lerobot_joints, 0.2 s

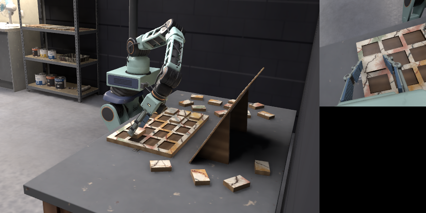R joints 31 66 -41 65 12 76 -60, 291 -490 66, -51 1 -86, 2 100 0, 74. Torso joints 367. Base. Camera 873 -1581 599, -38 86 -33, 91 42 4
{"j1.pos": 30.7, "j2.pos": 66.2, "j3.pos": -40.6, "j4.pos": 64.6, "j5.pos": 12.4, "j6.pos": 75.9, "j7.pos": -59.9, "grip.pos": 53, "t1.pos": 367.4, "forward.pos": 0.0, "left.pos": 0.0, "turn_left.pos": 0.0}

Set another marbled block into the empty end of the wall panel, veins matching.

{"j1.pos": 30.1, "j2.pos": 67.5, "j3.pos": -40.9, "j4.pos": 63.5, "j5.pos": 12.0, "j6.pos": 76.1, "j7.pos": -58.6, "grip.pos": 50, "t1.pos": 367.4, "forward.pos": -0.2, "left.pos": 0.2, "turn_left.pos": 0.0}
